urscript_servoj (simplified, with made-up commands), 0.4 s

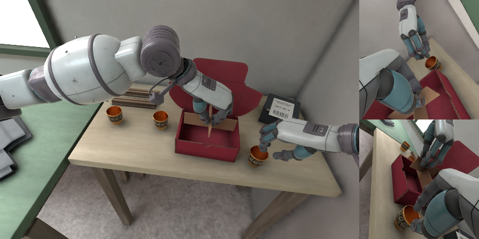R joints 33 37 1 104 81 -80 -63, 648 -310 96, 24 18 -96, 27 93 24, 17, tips 22 39 153, 30 77 155, 6 77 155. L joints 71 25 -60 108 52 -65 -12, 652 -122 139, 24 -3 -97, -23 97 -9, 0, tips 20 -49 153, 26 -66 154, 6 -67 154. Torso joints 494. Base. Camera 251 -167 522, 67 24 -70, 37 -93 3
right: servoj([0.5767, 0.6505, 0.0102, 1.8073, 1.4086, -1.3986, -1.1002])
right: rq_move(218)
right: set_thumb([0.022, 0.039, 0.153])
right: set_index([0.030, 0.077, 0.155])
right: set_middle([0.006, 0.077, 0.155])
left: servoj([1.2387, 0.4394, -1.0557, 1.8927, 0.9121, -1.1300, -0.2032])
left: rq_move(255)
left: set_thumb([0.020, -0.049, 0.153])
left: set_index([0.026, -0.066, 0.154])
left: set_middle([0.006, -0.067, 0.154])
set_torso([0.494])
set_base([0.000, 0.000, 0.0000])

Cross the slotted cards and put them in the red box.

left: servoj([1.1766, 0.4381, -1.0818, 1.8335, 0.8837, -1.0468, -0.2588])
left: set_thumb([0.026, -0.078, 0.141])
left: set_index([0.029, -0.046, 0.146])
left: set_middle([0.006, -0.058, 0.150])
set_base([0.000, 0.000, -0.0001])
